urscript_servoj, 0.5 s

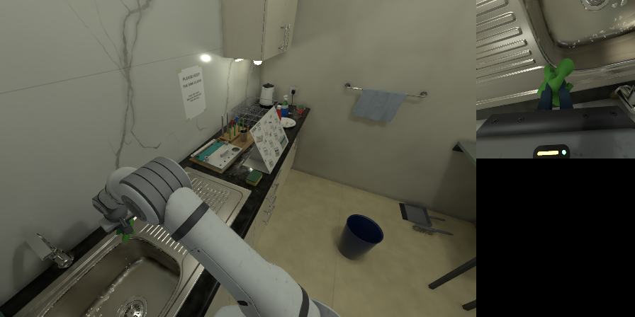R joints -55 49 81 -4 33 10, 463 566 964, 19 21 -96, -75 67 0, 11. Torso joints 589. Base. Camera 10 143 1634, 79 -6 -60, -8 -100 0
servoj([-0.9632, 0.8608, 1.4187, -0.0661, 0.5826, 0.1712])
rq_move(230)
set_torso([0.589])
set_base([0.000, 0.000, 0.0000])

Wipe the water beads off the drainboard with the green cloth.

servoj([-0.9685, 0.8436, 1.4153, -0.0611, 0.6052, 0.1745])
rq_move(242)
set_base([0.000, 0.000, -0.0004])
